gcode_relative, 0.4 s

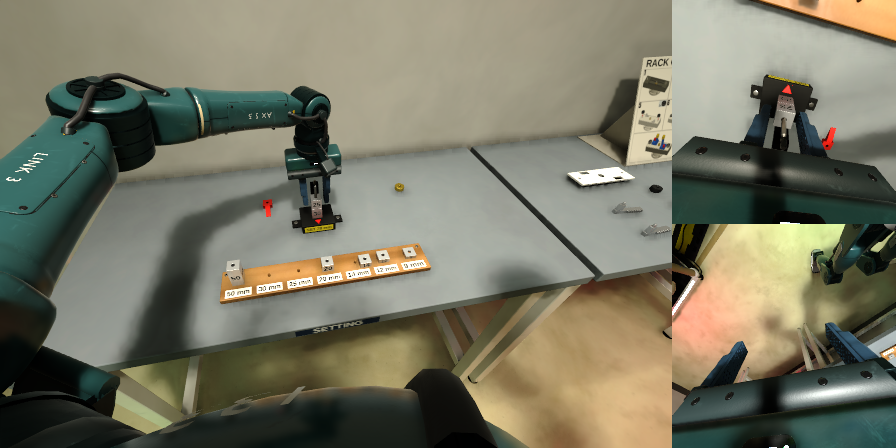R 133 -480 361, 0 0 -100, 0 100 0, 110. L 586 225 78, 1 -1 -100, -47 88 -1, 37. Base. Head 18 44. Camera 107 25 501, 68 22 -70, 30 -95 0

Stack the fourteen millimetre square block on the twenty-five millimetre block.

T2 G91 G1 X-9.4 Y-5.2 Z9.0 A0.0 B0.0 C0.2 S38.2
